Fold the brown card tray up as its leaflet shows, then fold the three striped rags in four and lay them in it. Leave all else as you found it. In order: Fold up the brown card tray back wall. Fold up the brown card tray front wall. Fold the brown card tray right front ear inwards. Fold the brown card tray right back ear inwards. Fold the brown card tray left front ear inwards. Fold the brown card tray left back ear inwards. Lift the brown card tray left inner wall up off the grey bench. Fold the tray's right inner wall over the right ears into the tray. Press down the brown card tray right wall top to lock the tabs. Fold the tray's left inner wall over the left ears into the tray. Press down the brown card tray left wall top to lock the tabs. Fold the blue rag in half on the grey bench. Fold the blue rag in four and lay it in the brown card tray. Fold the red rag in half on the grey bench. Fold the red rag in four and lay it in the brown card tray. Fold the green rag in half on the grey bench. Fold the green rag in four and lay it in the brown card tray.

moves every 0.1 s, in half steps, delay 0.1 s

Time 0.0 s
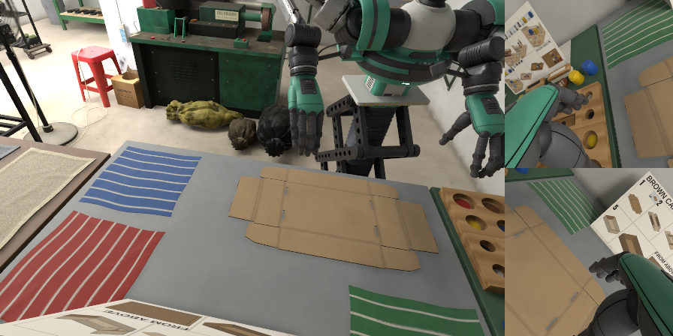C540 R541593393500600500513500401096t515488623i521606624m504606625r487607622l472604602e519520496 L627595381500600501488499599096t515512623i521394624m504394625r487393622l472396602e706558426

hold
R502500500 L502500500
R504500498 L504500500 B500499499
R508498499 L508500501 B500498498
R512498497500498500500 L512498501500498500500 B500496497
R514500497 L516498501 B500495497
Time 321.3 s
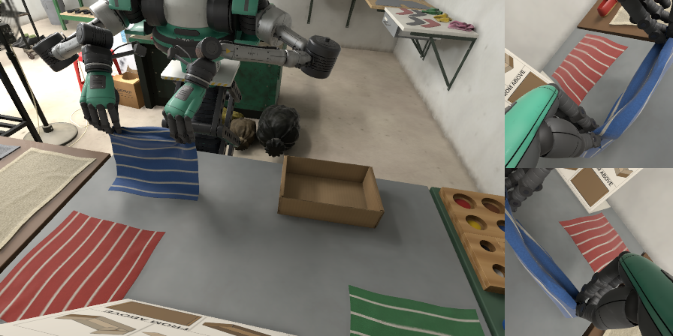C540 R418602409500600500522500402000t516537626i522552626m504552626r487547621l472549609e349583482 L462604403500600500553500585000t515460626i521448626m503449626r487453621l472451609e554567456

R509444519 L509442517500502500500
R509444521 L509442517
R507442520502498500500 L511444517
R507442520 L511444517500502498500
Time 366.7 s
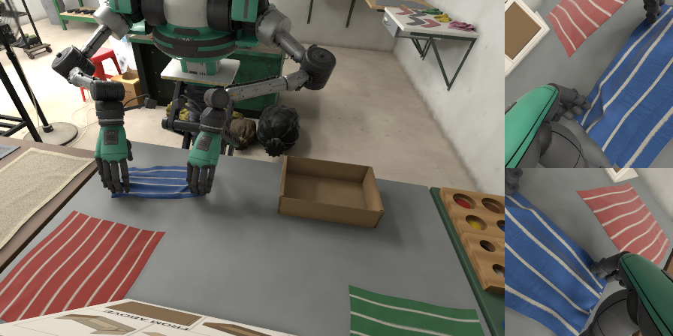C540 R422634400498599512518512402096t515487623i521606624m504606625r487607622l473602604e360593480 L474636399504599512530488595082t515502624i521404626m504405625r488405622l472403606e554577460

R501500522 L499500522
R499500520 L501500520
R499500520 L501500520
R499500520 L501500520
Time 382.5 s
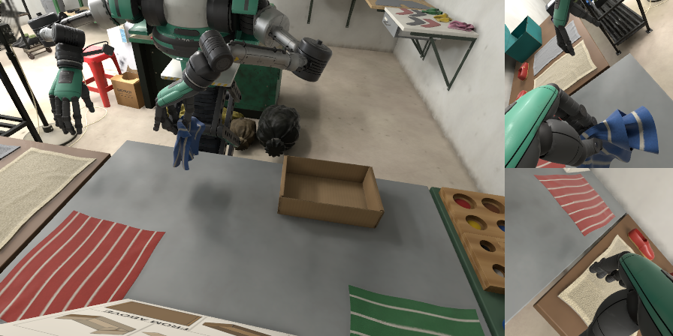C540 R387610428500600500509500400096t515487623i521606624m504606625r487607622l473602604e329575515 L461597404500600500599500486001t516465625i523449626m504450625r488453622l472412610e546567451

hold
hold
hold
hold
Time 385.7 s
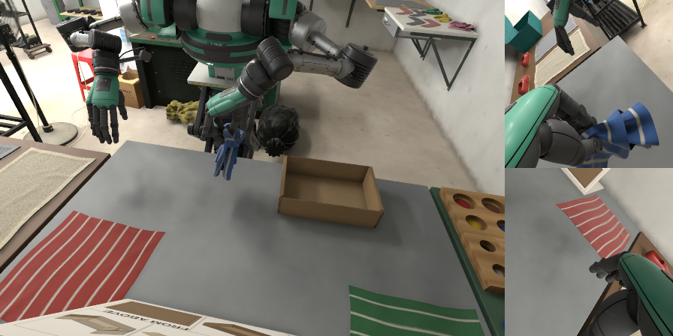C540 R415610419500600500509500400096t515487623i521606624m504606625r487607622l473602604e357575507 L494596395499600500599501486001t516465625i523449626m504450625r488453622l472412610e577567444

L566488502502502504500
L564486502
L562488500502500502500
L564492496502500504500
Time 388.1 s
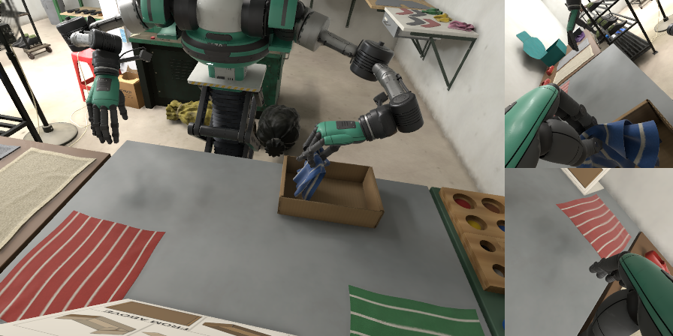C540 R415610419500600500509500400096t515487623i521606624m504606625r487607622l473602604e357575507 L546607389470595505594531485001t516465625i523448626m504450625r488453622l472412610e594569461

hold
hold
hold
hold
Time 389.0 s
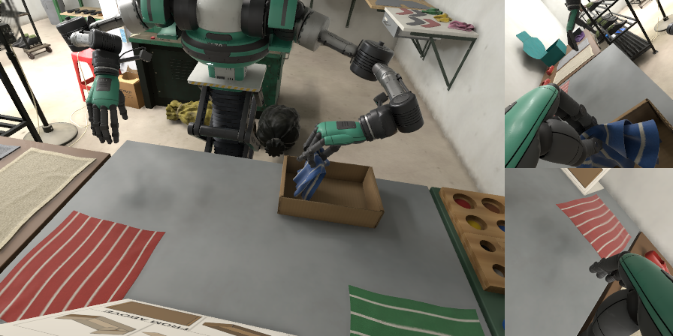C540 R415610419500600500509500400096t515487623i521606624m504606625r487607622l473602604e357575507 L547608389470595505594531485001t516465625i523448626m504450625r488453622l472412610e593569461

L512522497
L516520497500500502500
L520516497
L522512497500500502500
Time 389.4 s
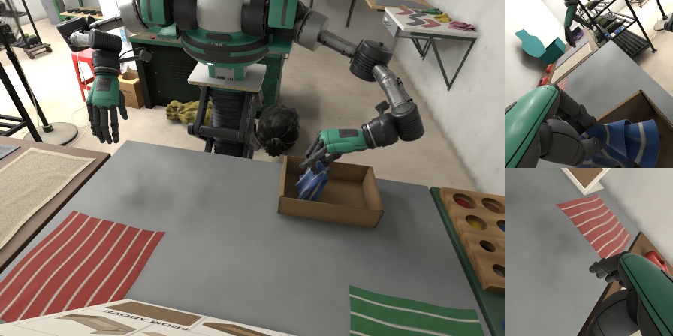C540 R415610419500600500509500400096t515487623i521606624m504606625r487607622l473602604e357575507 L550613389469595505594531485001t516465625i523448626m504450625r488453622l472412610e593570461

L522512497
L522512497
L522514497502500502500
L520516495
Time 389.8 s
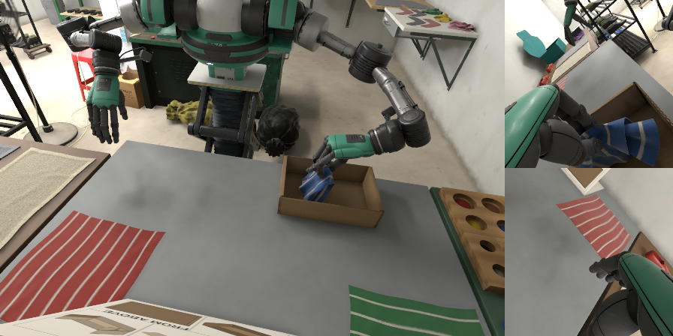C540 R415610419500600500509500400096t515487623i521606624m504606625r487607622l473602604e357575507 L554616388468595505594532485001t516465625i523448626m504450625r488453622l472412610e592571460

L518516495
L518516497
L518518497500500502500
L518518497
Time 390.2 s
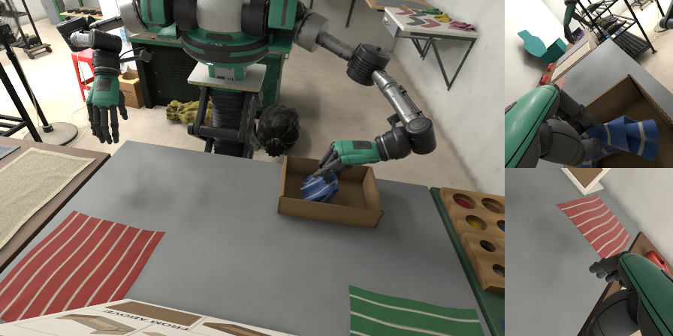C540 R415610419500600500509500400096t515487623i521606624m504606625r487607622l473602604e357575507 L558619387467594505593533486001t516465625i523448626m504450625r488453622l472412610e590572458

L518518497500500502500
L516522497
L512530499
L510534499
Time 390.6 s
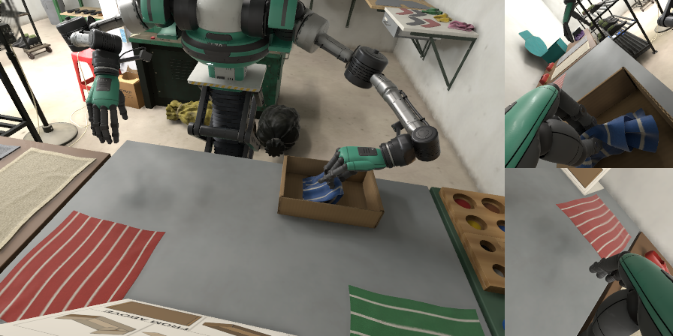C540 R415610419500600500509500400096t515487623i521606624m504606625r487607622l473602604e357575507 L561623387466594505593535486001t516465625i523448626m504450625r488453622l472412610e588574457

L508532499
L506528498
L502524500
L500522500
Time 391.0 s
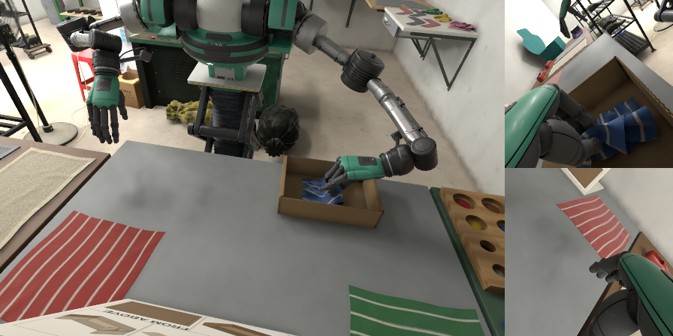C540 R415610419500600500509500400096t515487623i521606624m504606625r487607622l473602604e357575507 L563629386466594505593534486001t516465625i523448626m504450625r488453622l472412610e587576455

L500522500
hold
L500506500
Li497512495
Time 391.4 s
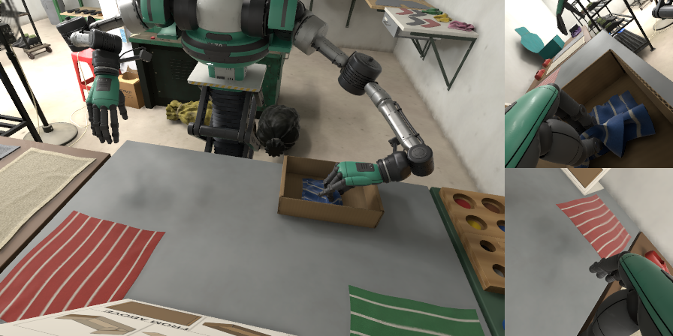C540 R415610419500600500509500400096t515487623i521606624m504606625r487607622l473602604e357575507 L563633386466594505593534486001t516465625i523448626m504450625r488453622l472412610e585577454

hold
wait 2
L502500500500500498500t501483494i499509497m500502499r499497501
L504500500498500494500t500500499i500493501m500487501r498486502l501500500
L506498500499500492500t500519500i500476501m500471502r499472502l500500499
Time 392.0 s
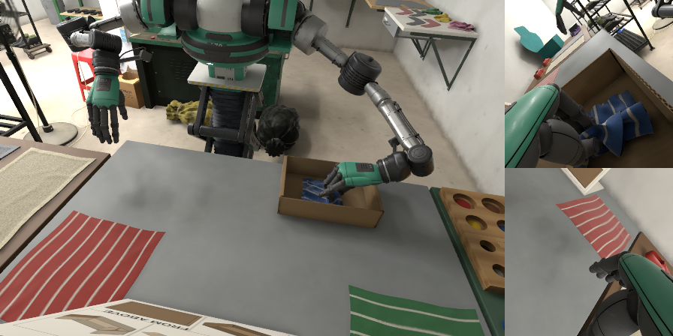C540 R415610419500600500509500400096t515487623i521606624m504606625r487607622l473602604e357575507 L563634386468595505593533485002t515464625i521447626m504447626r487450623l472412610e585577455

L506500500499500492500t500527499i500472500m500470500r499464501l501504500
L504500498499500492500t500525500i500476499m500480499r500473499l500501500
L504500498499500492500i500485497m500490498r500487498
L504498498499500492500t500504500r501497498
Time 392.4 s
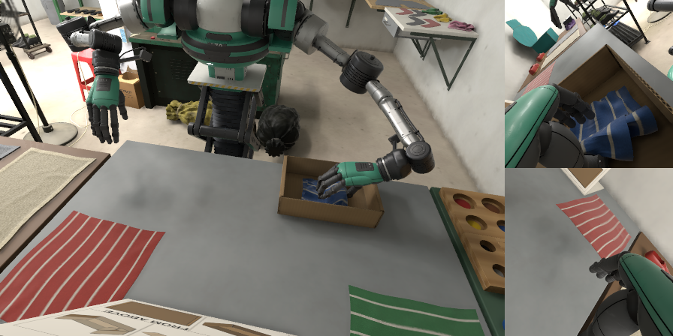C540 R415610419500600500509500400096t515487623i521606624m504606625r487607622l473602604e357575507 L564634386473596504595527485057t515490625i521419626m504418626r486415623l473417611e587576456

L506498500498500494500i500497499
L506498500500500494500
L504498500500500494500
L502498500498500494500
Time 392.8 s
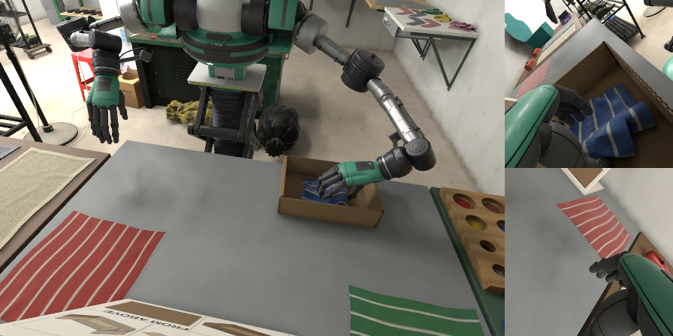C540 R415610419500600500509500400096t515487623i521606624m504606625r487607622l473602604e357575507 L566634386477597504596523485060t515491625i521415625m504416625r487415622l473417611e587576456

L502498500498500494500
L504498500498500494500
L504496500498500494500
L502488500
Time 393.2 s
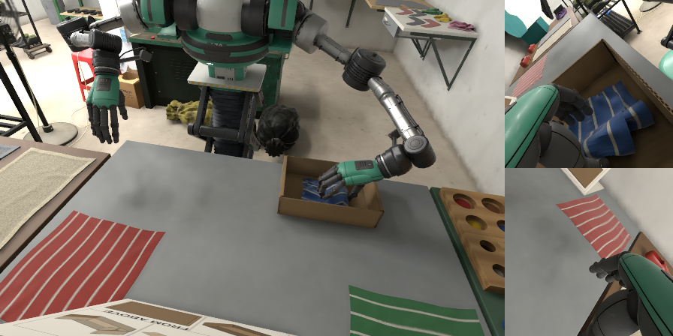C540 R415610419500600500509500400096t515487623i521606624m504606625r487607622l473602604e357575507 L566633386482598503597518485060t515491625i521416625m504416625r487415622l473417611e588575457

L500478500500500496500
L498472500500500496500
L498470502500500496500
L498470502e510482507
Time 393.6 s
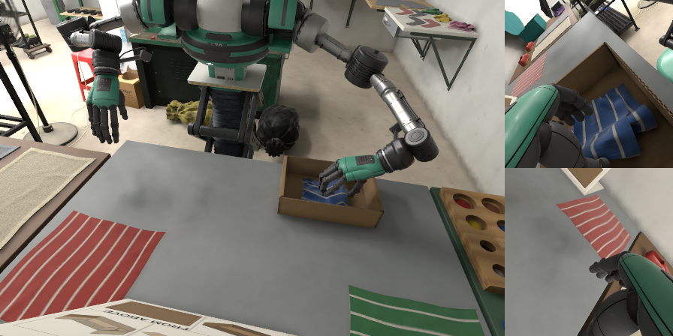C540 R415610419500600500509500400096t515487623i521606624m504606625r487607622l473602604e357575507 L566629386485599503598516485060t515491625i521416625m504416625r487415622l473417611e589573458

L498470502498500498500
L492466501498500496500
L488462503498500494500
L486458503
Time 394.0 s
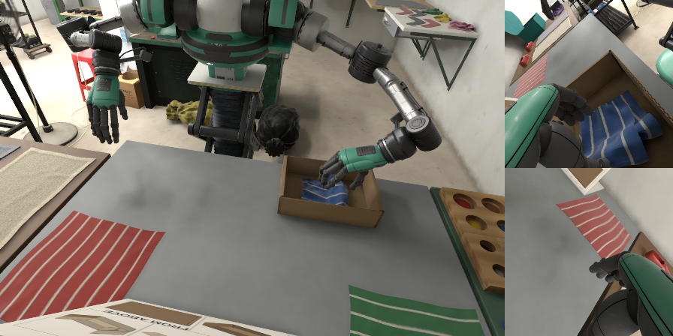C540 R415610419500600500509500400096t515487623i521606624m504606625r487607622l473602604e357575507 L565622386488599502598513484060t515491625i521416625m504416625r487415622l473417611e592569460

L486458503500500496500
L486458503500500496500
L486462501500500494500
L492474501
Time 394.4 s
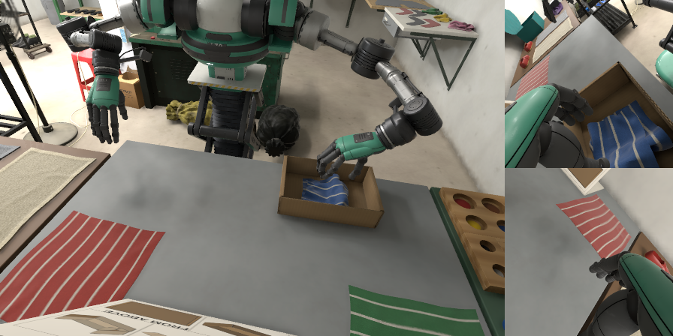C540 R415610419500600500509500400096t515487623i521606624m504606625r487607622l473602604e357575507 L562614386491600501598509485060t515491625i521416625m504416625r487415622l473417611e593567460

hold
hold
hold
L504506504t500494500i500506500m500506500r500505500l500498498
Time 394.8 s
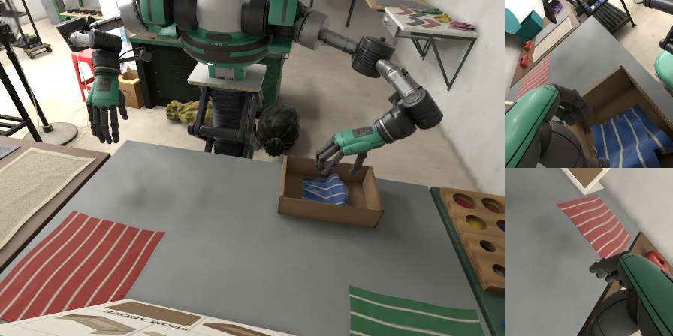C540 R415610419500600500509500400096t515487623i521606624m504606625r487607622l473602604e357575507 L562612387492600502598509485060t515491625i521416625m504416625r487415622l473417611e593567460

L507510509498500498500t500489500i500511500m500511500r500511500l500504498
L509514513t500488500i500512500m500512500r500512500
L509514513500500496500t500489500i500512500m500512500r500512500
L509514513t500490500i500512500m500512500r500513500l499506499
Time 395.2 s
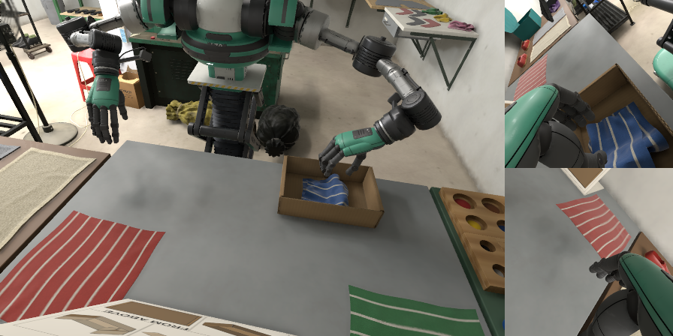C540 R415610419500600500509500400096t515487623i521606624m504606625r487607622l473602604e357575507 L564615389493600501599507485035t515479625i521428625m504428625r487427622l473421609e595567463

L509512511500500496500t500490500i500511500m500511500r500511500l499511500
L509514511t500494500i500506500m500505500r500506500l500513500
L509514511498500498500t500495500i500504500m500503500r500503500l500508500
L509512513498500498500t500498499l500506500
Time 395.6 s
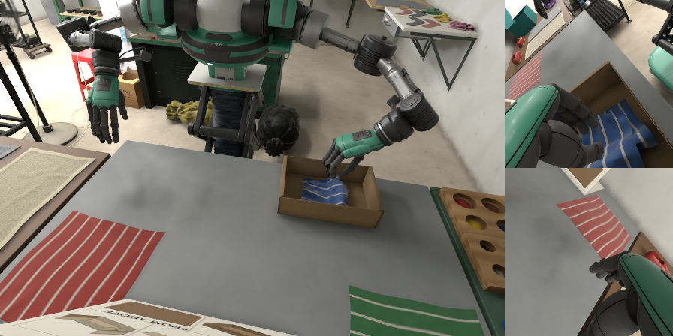C540 R415610419500600500509500400096t515487623i521606624m504606625r487607622l473602604e357575507 L566618391495600501599505484017t515470625i521438626m504438625r487438622l472434609e596566465

L509512513498500496500t500491497i500506498m500504499l500503500
L509514513t500498500i500500499m500501500
L509514511500500496500i500499500
L509512511
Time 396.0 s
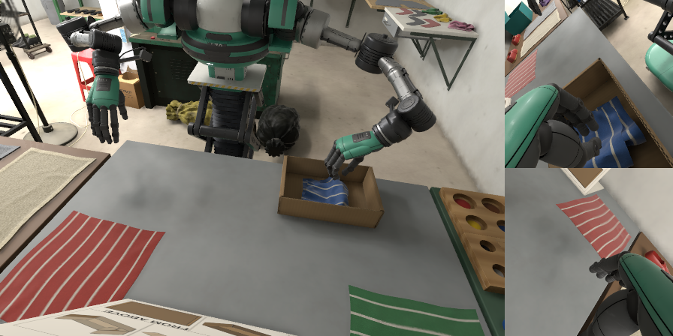C540 R415610419500600500509500400096t515487623i521606624m504606625r487607622l473602604e357575507 L567620393497600500599503484009t515465624i521441624m504440625r487438622l472437609e598566467

L509512511500500498500
L509514513500500498500
L509514511498500496500
L505522508
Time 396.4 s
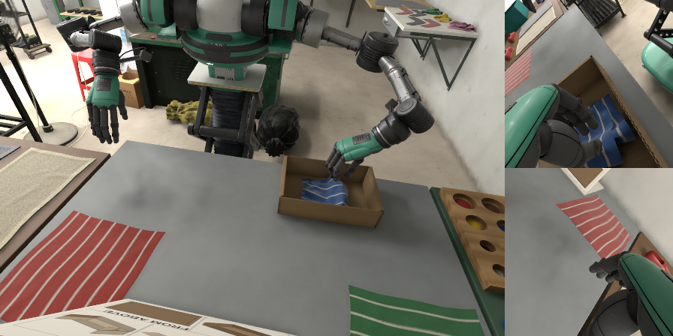C540 R415610419500600500509500400096t515487623i521606624m504606625r487607622l473602604e357575507 L570623395500600500599500484012t515467625i521439625m504440625r487438622l472437609e599565469

L500530506
L498534504
L498534502
L500534504
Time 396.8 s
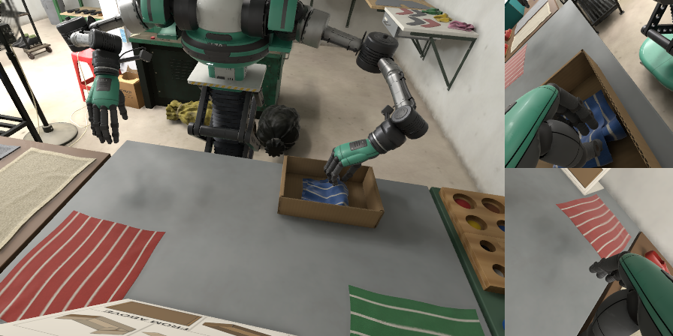C540 R415610419500600500509500400096t515487623i521606624m504606625r487607622l473602604e357575507 L570630396500600500599500484012t515467625i521439625m504440625r487438622l472437609e599567470

L500534504
L500526502
L500516500
L500510500
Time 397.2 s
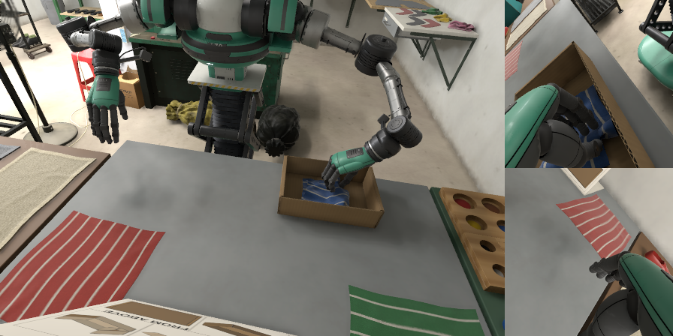C540 R415610419500600500509500400096t515487623i521606624m504606625r487607622l473602604e357575507 L570635397500600500599500484012t515467625i521439625m504440625r487438622l472437609e599568469

L500510500
L500510500
L500510500
L500508500
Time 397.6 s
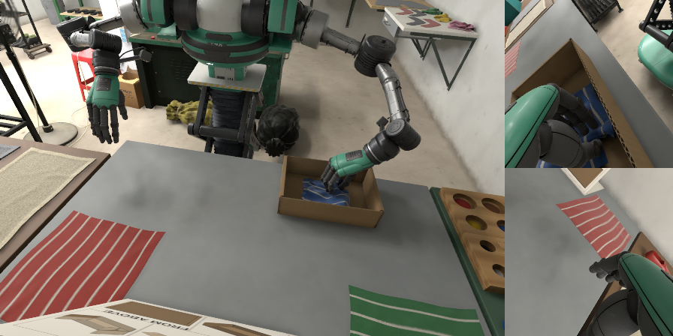C540 R415610419500600500509500400096t515487623i521606624m504606625r487607622l473602604e357575507 L569637397500600500599500484012t515467625i521440625m504440625r487438622l472437609e598569469

L500504500m500499500
L502490496502500500500
L503472490t500500499
L501456486
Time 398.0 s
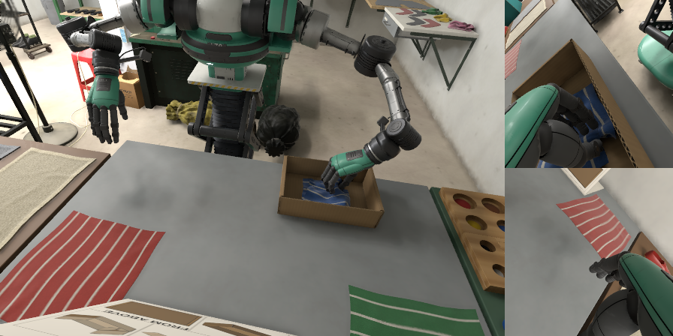C540 R415610419500600500509500400096t515487623i521606624m504606625r487607622l473602604e357575507 L570636396500600500599500485013t515467625i521439625m504439625r487438622l472437609e598569469

L499452486e499486492
L500466474e489492481
L501484460
L499494450500500500500
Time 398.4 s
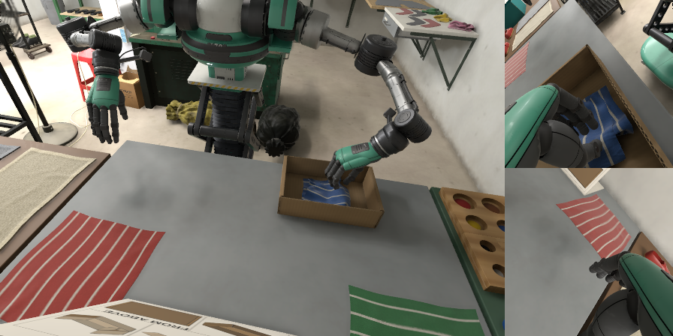C540 R415609420500600500509500400096t515487623i521606624m504606625r487607622l473602604e357575507 L570628391500600500599500485013t515467624i521439625m504439625r487438622l472437609e596568464

L499498452t500500501
L498510468
L499524486
L500532494
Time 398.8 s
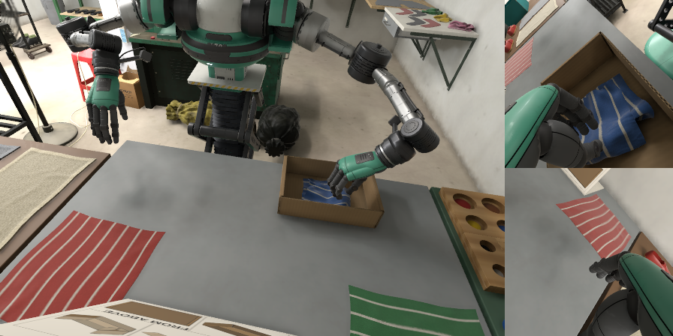C540 R415610419500600500509500400096t515487623i521606624m504606625r487607622l473602604e357575507 L569629384500600501599500485013t515467625i521439625m504439625r487438622l472437609e591570458

L502532496
L500526496
L500518498
L500510500
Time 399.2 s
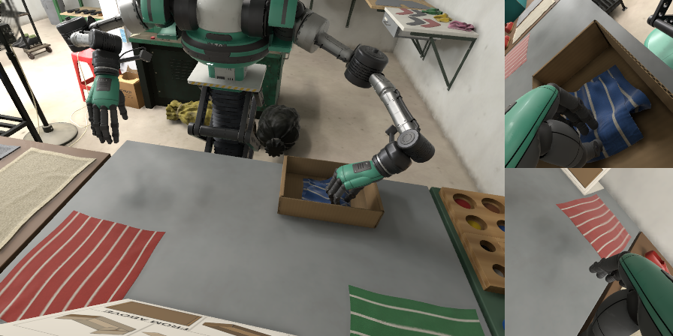C540 R415610419500600500509500400096t515487623i521606624m504606625r487607622l473602604e357575507 L570635383500600500599500484013t515467625i521440625m504439625r487438622l472437609e588573456

L500510502
L500512500
L500512500
hold
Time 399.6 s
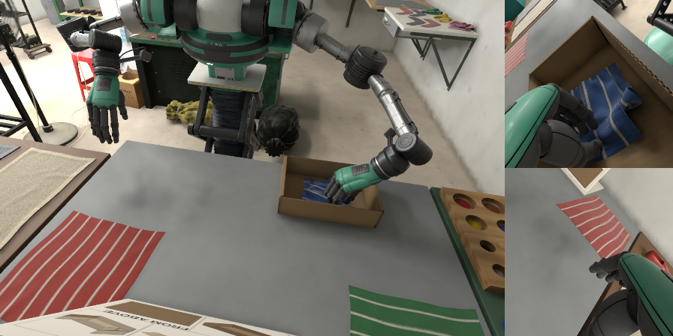C540 R415610419500600500509500400096t515487623i521606624m504606625r487607622l473602604e357575507 L569637383500600500599500485013t515467625i521440625m504439625r487438622l472437609e588573456

hold
hold
L494506500i500498501m500500501
L488506501
L484506503t500500499
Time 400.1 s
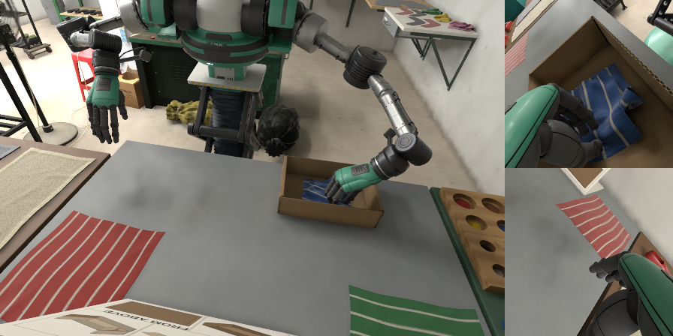C540 R415610420500600500509500400096t515487623i521606624m504606625r487607622l473602604e357575507 L569637383500600500599500485012t515467625i521442625m504440625r487438622l472437609e588573456

L482506505i500496501
L480506505i500495502
L480504505i500494502
L482504505t499499500i500493502m500497501
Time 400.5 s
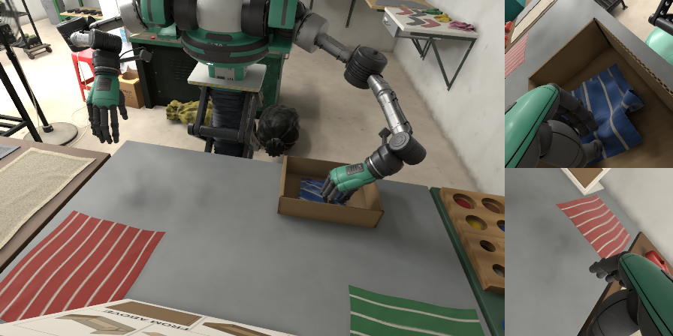C540 R415610419500600500509500400096t515487623i521606624m504606625r487607622l473602604e357575507 L566637384500600500599500485011t515468624i521442625m504441625r487438622l472437609e589573457

L482504505
L482504505i500493502m500497501
L482506505t500500501
L482504505t501500500i501494501
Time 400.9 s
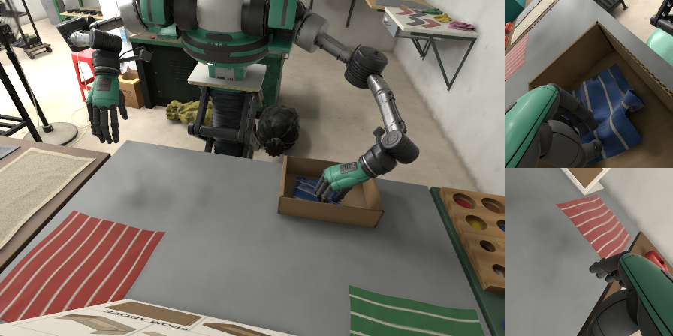C540 R415610419500600500509500400096t515487623i521606624m504606625r487607622l473602604e357575507 L562637384500600500599500485013t514467624i521440626m504439625r487438622l472437609e590574458

L482502505
L488488503
L496472502
L500458502i500499500
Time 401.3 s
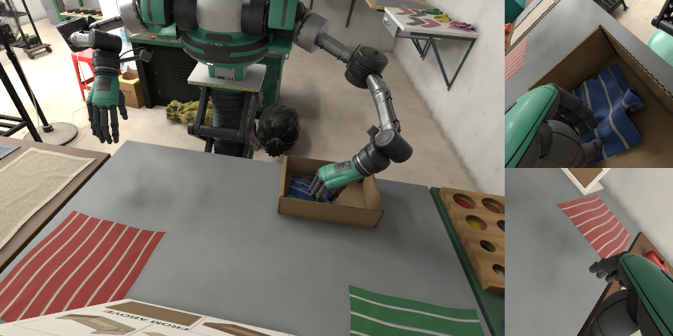C540 R415610419500600500509500400096t515487623i521606624m504606625r487607622l473602604e357575507 L559635385500600500599500485015t515467624i521435626m504438626r487438622l472437609e590573458

L500454502i500504499m500501499
L494450502500496500500
L488446499500494500500
L486446501500492500500e510480505
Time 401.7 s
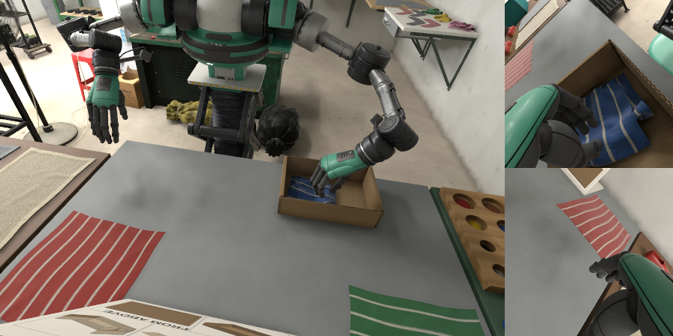C540 R415610419500600500509500400096t515487623i521606624m504606625r487607622l473602604e357575507 L558626385500600500599500486014t515467624i522438625m504439625r487438622l472437609e592570460

L486446501500492500500e510478505
L486446501500492500500e508480505
L486450499500492500500
L492466499
